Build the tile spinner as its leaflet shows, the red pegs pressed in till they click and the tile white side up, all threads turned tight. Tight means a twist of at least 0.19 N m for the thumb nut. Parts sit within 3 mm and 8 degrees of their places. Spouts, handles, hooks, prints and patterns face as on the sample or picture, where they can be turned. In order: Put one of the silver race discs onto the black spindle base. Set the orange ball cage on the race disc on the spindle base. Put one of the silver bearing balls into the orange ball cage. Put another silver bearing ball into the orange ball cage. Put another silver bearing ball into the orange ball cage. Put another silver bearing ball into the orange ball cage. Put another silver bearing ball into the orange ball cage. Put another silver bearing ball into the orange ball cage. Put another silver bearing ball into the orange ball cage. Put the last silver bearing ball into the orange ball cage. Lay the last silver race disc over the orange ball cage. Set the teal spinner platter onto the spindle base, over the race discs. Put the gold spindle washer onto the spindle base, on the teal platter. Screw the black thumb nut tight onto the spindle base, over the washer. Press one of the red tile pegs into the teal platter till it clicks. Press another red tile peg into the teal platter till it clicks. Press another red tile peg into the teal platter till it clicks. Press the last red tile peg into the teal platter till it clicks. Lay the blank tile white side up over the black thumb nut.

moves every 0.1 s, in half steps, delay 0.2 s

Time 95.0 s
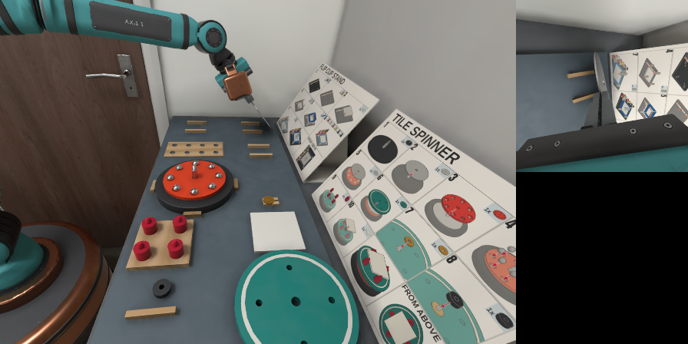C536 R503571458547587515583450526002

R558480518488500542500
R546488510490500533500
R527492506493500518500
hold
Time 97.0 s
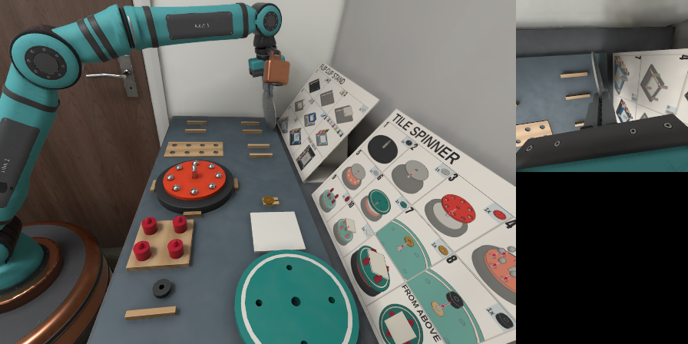C536 R516571462516599505594483530003

hold
R500504500
R500498500501500497500
R496484495503500492500
R491466489505500487500
R474450466509500476500
R457444442511498469500
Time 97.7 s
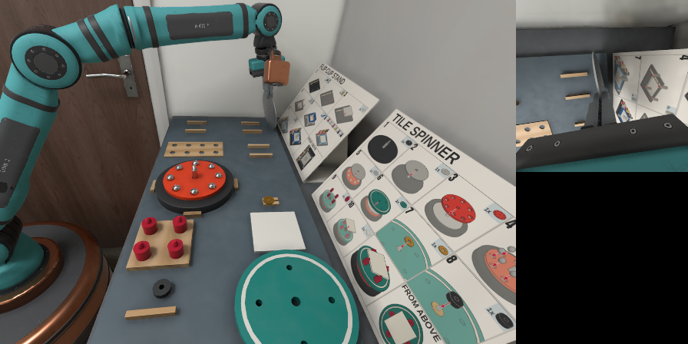C536 R516571462518598506594481530002

R444458417512498462500
R438472403514496461500
R433488392515496459500
R427492383516496456500
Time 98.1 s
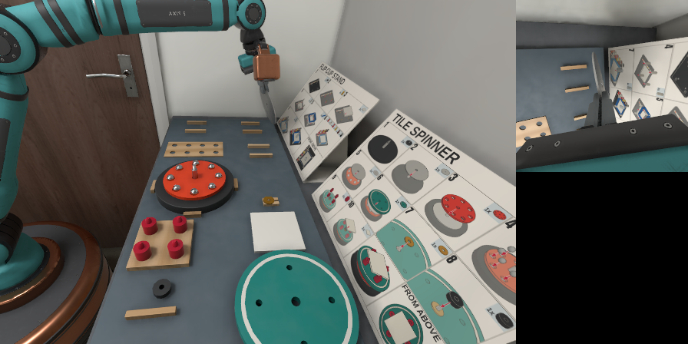C536 R509563452536593512588462529002

R421494373515496454500
R416494367517496453500
R414496363516498452500
R414502363516500452500
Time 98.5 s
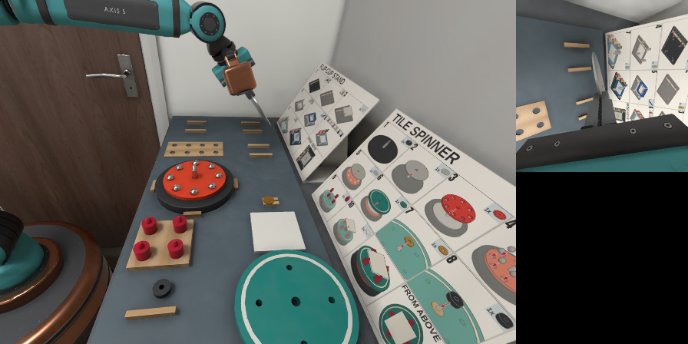C536 R497563431558578522574438527002

R420506371513504455500
R432512388512506462500
R444514407510508467500
R455514426507508475500
